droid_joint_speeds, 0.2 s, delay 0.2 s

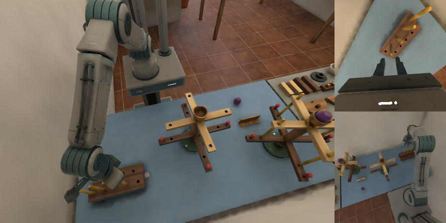R joints 13 41 -9 78 6 61 25, 631 -192 239, 0 0 -100, -74 -68 0, 30. Torso joints 550. Base. Camera 767 -11 799, -53 9 -84, 24 97 -5

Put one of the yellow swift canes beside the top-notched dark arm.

[0.00, 0.01, 0.00, -0.01, 0.00, 0.00, 0.00, 0.73, 0.000, 0.000, 0.000, 0.00]
